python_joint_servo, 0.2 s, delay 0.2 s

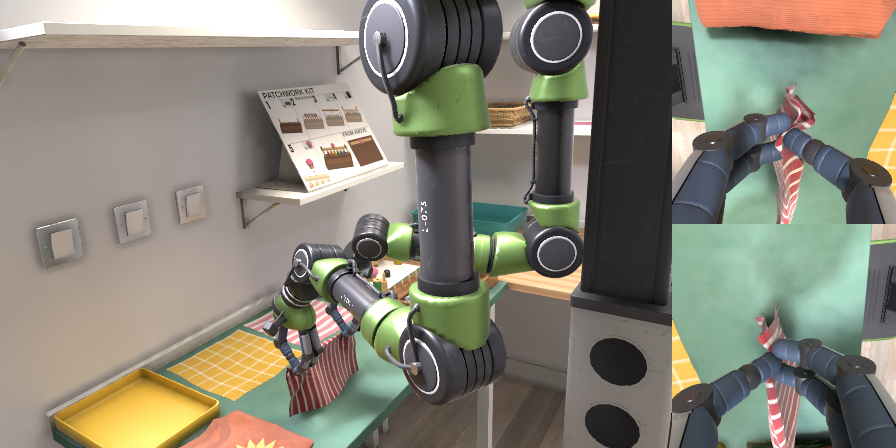R joints -28 -9 109 -19 -65 -150, 435 -70 117, -1 0 -100, -100 -1 1, 0, tips 0 -11 141, 12 0 142, -12 -3 144. L joints -23 -11 111 -16 -63 -154, 435 101 118, -1 0 -100, 100 0 -1, 0, tips 0 8 141, 12 -3 145, -12 -4 140. Torso joints 735. Base. Camera -212 786 670, 59 -76 -28, -80 -60 -6
right.servo_j([-0.487, -0.158, 1.900, -0.333, -1.132, -2.614])
right.gripper.move(0.000)
right.move_thumb(0.000, -0.011, 0.141)
right.move_index(0.012, 0.000, 0.142)
right.move_middle(-0.012, -0.003, 0.144)
left.servo_j([-0.401, -0.195, 1.934, -0.285, -1.103, -2.693])
left.gripper.move(0.000)
left.move_thumb(0.000, 0.008, 0.141)
left.move_index(0.012, -0.003, 0.145)
left.move_middle(-0.012, -0.004, 0.140)
torso.move(0.735)
base.move(0.000, 0.000, 0.000)

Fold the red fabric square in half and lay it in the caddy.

right.servo_j([-0.533, -0.212, 2.062, -0.346, -1.252, -2.607])
right.move_thumb(0.000, 0.015, 0.125)
right.move_index(0.012, -0.016, 0.132)
right.move_middle(-0.012, -0.026, 0.128)
left.servo_j([-0.439, -0.254, 2.099, -0.295, -1.216, -2.688])
left.move_thumb(0.000, -0.019, 0.123)
left.move_index(0.012, 0.023, 0.129)
left.move_middle(-0.012, 0.007, 0.134)
